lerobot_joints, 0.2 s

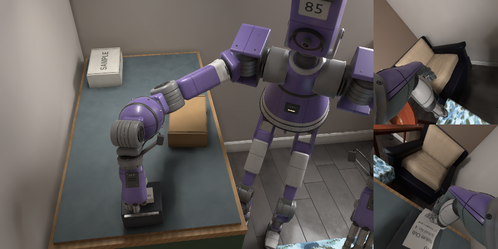R joints 100 41 -45 63 69 -88 -18, 632 -309 1006, -17 -11 -98, 84 49 -20, 0, tips 15 38 124, 20 48 125, 4 50 124, -12 47 122. L joints 103 71 -69 127 59 -75 54, 492 238 1011, 4 0 -100, -100 7 -4, 82, tips 15 2 125, 21 -95 125, 4 -95 125, -13 -96 122. Torso joints 417. Base. Camera 1050 16 1796, -66 -29 -69, -41 91 0
{"right_j1.pos": 99.9, "right_j2.pos": 40.7, "right_j3.pos": -45.3, "right_j4.pos": 62.9, "right_j5.pos": 69.2, "right_j6.pos": -87.7, "right_j7.pos": -17.9, "right_grip.pos": 0, "right_thumb_x.pos": 14.9, "right_thumb_y.pos": 38.0, "right_thumb_z.pos": 124.0, "right_index_x.pos": 20.5, "right_index_y.pos": 48.5, "right_index_z.pos": 125.0, "right_middle_x.pos": 4.0, "right_middle_y.pos": 50.1, "right_middle_z.pos": 124.3, "right_ring_x.pos": -12.2, "right_ring_y.pos": 47.0, "right_ring_z.pos": 121.7, "left_j1.pos": 103.3, "left_j2.pos": 70.5, "left_j3.pos": -69.5, "left_j4.pos": 127.0, "left_j5.pos": 59.5, "left_j6.pos": -74.6, "left_j7.pos": 53.7, "left_grip.pos": 85, "left_thumb_x.pos": 14.8, "left_thumb_y.pos": 2.0, "left_thumb_z.pos": 124.7, "left_index_x.pos": 21.4, "left_index_y.pos": -95.2, "left_index_z.pos": 125.1, "left_middle_x.pos": 4.4, "left_middle_y.pos": -94.9, "left_middle_z.pos": 125.4, "left_ring_x.pos": -12.7, "left_ring_y.pos": -96.3, "left_ring_z.pos": 121.5, "t1.pos": 416.8, "forward.pos": 0.0, "left.pos": 0.0, "turn_left.pos": 0.0}

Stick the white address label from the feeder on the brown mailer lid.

{"right_j1.pos": 100.8, "right_j2.pos": 43.1, "right_j3.pos": -44.9, "right_j4.pos": 65.8, "right_j5.pos": 70.7, "right_j6.pos": -90.1, "right_j7.pos": -16.8, "right_grip.pos": 0, "right_thumb_x.pos": 16.0, "right_thumb_y.pos": 51.3, "right_thumb_z.pos": 119.4, "right_index_x.pos": 19.8, "right_index_y.pos": 40.8, "right_index_z.pos": 122.1, "right_middle_x.pos": 4.1, "right_middle_y.pos": 47.0, "right_middle_z.pos": 123.2, "right_ring_x.pos": -12.2, "right_ring_y.pos": 46.9, "right_ring_z.pos": 121.7, "left_j1.pos": 103.3, "left_j2.pos": 70.5, "left_j3.pos": -69.5, "left_j4.pos": 127.0, "left_j5.pos": 59.4, "left_j6.pos": -74.6, "left_j7.pos": 53.7, "left_grip.pos": 85, "left_thumb_x.pos": 14.9, "left_thumb_y.pos": 1.1, "left_thumb_z.pos": 124.7, "left_index_x.pos": 21.4, "left_index_y.pos": -95.8, "left_index_z.pos": 125.1, "left_middle_x.pos": 4.4, "left_middle_y.pos": -94.6, "left_middle_z.pos": 125.4, "left_ring_x.pos": -12.6, "left_ring_y.pos": -97.0, "left_ring_z.pos": 121.3, "t1.pos": 416.9, "forward.pos": 0.0, "left.pos": 0.0, "turn_left.pos": 0.0}
